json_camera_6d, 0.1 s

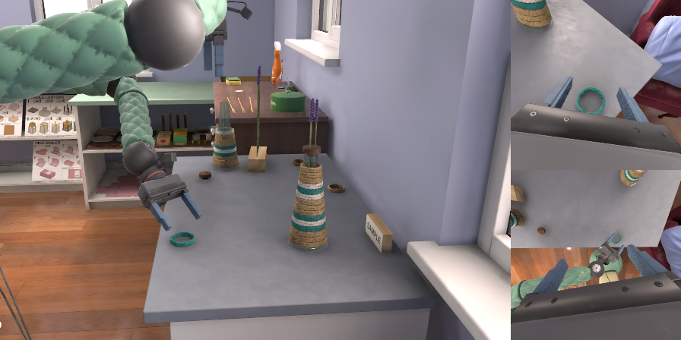R -105 -254 1213, -1 94 33, 31 31 -90, 110. L -181 122 1200, 58 73 -35, -70 23 -68, 82. Base. Camera 574, 0 -94 -33
{"right": {"position": [-0.105, -0.254, 1.213], "rotation": [0.952, -0.096, 0.291, 0.307, 0.314, -0.899], "gripper": 0.110}, "left": {"position": [-0.181, 0.122, 1.200], "rotation": [0.414, -0.638, -0.649, -0.700, 0.232, -0.675], "gripper": 0.082}, "base": [0.000, 0.000, 0.000]}

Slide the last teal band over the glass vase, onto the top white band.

{"right": {"position": [-0.105, -0.254, 1.213], "rotation": [0.952, -0.096, 0.291, 0.307, 0.314, -0.899], "gripper": 0.110}, "left": {"position": [-0.182, 0.130, 1.203], "rotation": [0.414, -0.638, -0.649, -0.700, 0.232, -0.675], "gripper": 0.082}, "base": [0.000, 0.000, 0.000]}
